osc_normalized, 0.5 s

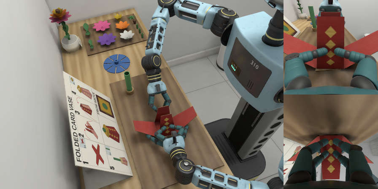R 421 -80 68, 7 70 -71, -100 9 -1, 9, tips 18 -13 131, 19 13 131, -19 13 131, -19 -13 131. L 428 7 60, -10 -96 -26, -99 10 0, 13, tips 19 14 109, 19 -14 109, -19 -87 119, -19 87 119. Base. Camera 622 430 882, -14 -60 -78, -95 31 -7

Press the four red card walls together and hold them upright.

[-0.001, 0.001, -0.046, 0.000, 0.000, 0.000, 0.83, 0.000, 0.000, 0.000, 0.000, 0.000, 0.000, 0.000, 0.000, 0.000, 0.000, 0.000, 0.000, -0.002, -0.053, -0.033, -0.114, 0.011, 0.011, 0.76, 0.000, 0.000, 0.000, 0.000, 0.000, 0.000, 0.000, 0.000, 0.000, 0.000, 0.000, 0.000, 0.000, 0.000, 0.000]
